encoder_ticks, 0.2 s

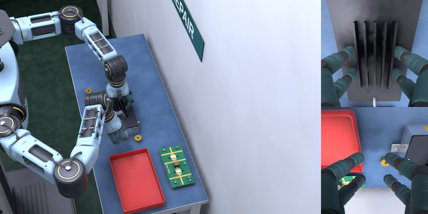R joints 97 59 -95 129 75 -82 -19, 438 -178 899, 33 1 -95, -1 100 0, 28, tips 19 -22 132, 19 22 131, -19 22 131, -19 -22 131. L joints 89 14 -91 86 -91 89 73, 466 -8 864, 0 0 -100, 100 1 0, 47, tips 19 32 131, 19 -31 131, -19 -31 131, -19 32 131. Torso joints 609. Base. Camera 254 -1244 2349, 19 61 -77, 96 -26 3
3152,2717,966,3521,2905,1116,1836,28,19,-22,132,19,22,131,-19,22,131,-19,-22,131,3058,2205,1017,3026,1008,3059,2873,47,19,32,131,19,-31,131,-19,-31,131,-19,32,131,609,0,0,2048

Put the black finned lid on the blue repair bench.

3152,2715,967,3521,2905,1115,1837,28,19,-23,131,19,22,131,-19,22,132,-19,-22,132,3059,2205,1019,3026,1009,3061,2873,30,19,16,127,19,-6,123,-19,-5,123,-19,5,123,609,0,0,2048
